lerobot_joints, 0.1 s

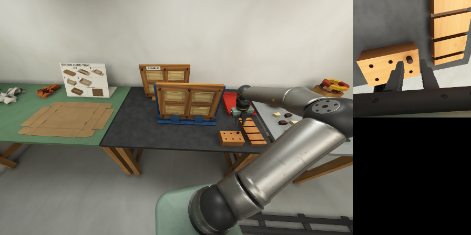R joints 75 46 58 100 125 -71 15, 430 -341 125, -18 -18 -97, -18 -96 21, 28. Torso joints 514. Base. Head -9 47. Camera 11 138 705, 67 -11 -73, -16 -99 0
{"j1.pos": 75.4, "j2.pos": 45.9, "j3.pos": 58.4, "j4.pos": 99.9, "j5.pos": 124.5, "j6.pos": -71.4, "j7.pos": 15.0, "grip.pos": 25, "t1.pos": 514.0, "forward.pos": 0.0, "left.pos": 0.0, "turn_left.pos": 0.0, "pan.pos": -9.1, "tilt.pos": 46.9}

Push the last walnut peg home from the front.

{"j1.pos": 73.0, "j2.pos": 49.8, "j3.pos": 56.7, "j4.pos": 92.7, "j5.pos": 129.4, "j6.pos": -79.7, "j7.pos": 12.3, "grip.pos": 25, "t1.pos": 514.0, "forward.pos": 0.0, "left.pos": -0.1, "turn_left.pos": 0.0, "pan.pos": -9.1, "tilt.pos": 46.9}
